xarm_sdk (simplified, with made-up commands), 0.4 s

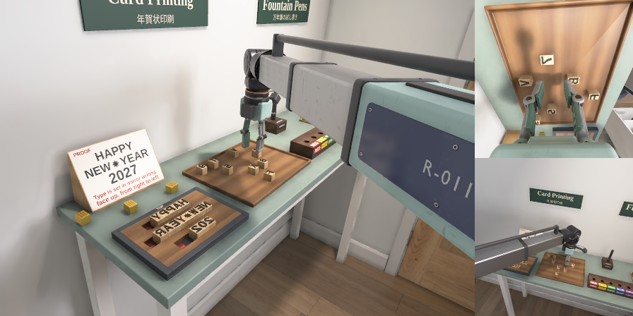R 137 -820 61, 1 0 -100, -72 70 0, 36. Base. Camera 294 6 434, -12 -89 -44, -99 11 5
arm.set_servo_cartesian([137.0, -820.5, 61.5, -179.9, 0.4, -134.3])
arm.set_gripper_position(319)
base.move(0.0, 0.0, 0.0)

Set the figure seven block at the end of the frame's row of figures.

arm.set_servo_cartesian([119.0, -854.9, 52.2, -179.8, 0.1, -134.3])
base.move(0.1, -0.1, 0.0)
